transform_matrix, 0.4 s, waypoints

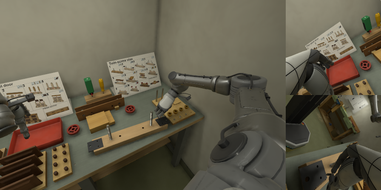R 524 -513 885, 31 17 -94, -28 96 8, 0, tips 18 39 122, 19 62 124, 7 48 74, -11 45 66. L 671 72 1105, 0 0 -100, -100 0 0, 104, tips 9 10 133, 25 -112 135, 7 -113 135, -11 -113 131. Base. Head -39 38. Camera 124 -57 1521, 61 -49 -62, -63 -78 0
right matrix: -0.908 -0.281 0.310 0.524 -0.238 0.956 0.171 -0.513 -0.345 0.081 -0.935 0.885; gripper: 0.000; thumb: 0.018 0.039 0.122; index: 0.019 0.062 0.124; middle: 0.007 0.048 0.074; ring: -0.011 0.045 0.066
left matrix: 0.000 -1.000 -0.003 0.671 -1.000 0.000 0.002 0.072 -0.002 0.003 -1.000 1.105; gripper: 0.104; thumb: 0.009 0.010 0.133; index: 0.025 -0.112 0.135; middle: 0.007 -0.113 0.135; ring: -0.011 -0.113 0.131
base: 0.000 0.000 0.000
head: -0.677 0.667

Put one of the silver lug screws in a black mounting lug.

right matrix: -0.910 -0.264 0.319 0.526 -0.220 0.961 0.168 -0.506 -0.351 0.083 -0.933 0.994; thumb: 0.019 0.044 0.121; index: 0.020 0.057 0.122; middle: 0.007 0.048 0.073
left matrix: 0.000 -1.000 -0.001 0.670 -1.000 0.000 0.002 0.072 -0.002 0.001 -1.000 1.105
head: -0.676 0.667
